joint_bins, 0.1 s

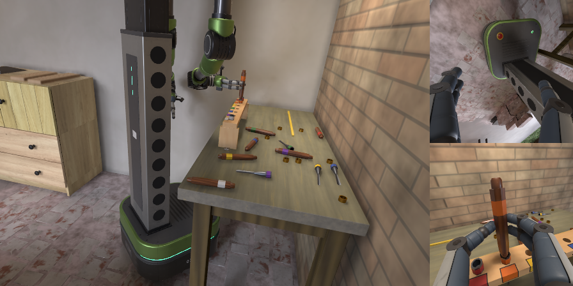R joints -75 -8 73 93 97 26, 317 -118 956, 46 -89 0, -89 -46 0, 14, tips 0 -16 144, 12 15 146, -12 15 146. L joints 61 -3 48 11 -106 17, 139 287 688, -20 -33 -92, -16 -92 36, 126, tips 0 75 145, 12 -74 147, -12 -74 147. Torso joints 771. Base. Camera -539 -1061 1181, 56 73 -39, 81 -58 8

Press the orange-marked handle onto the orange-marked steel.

128 130 123 128 128 131 0 128 128 128 128 128 128 128 128 128 128 128 128 128 128 128 255 128 128 128 128 128 128 128 128 128 128 128 128 128
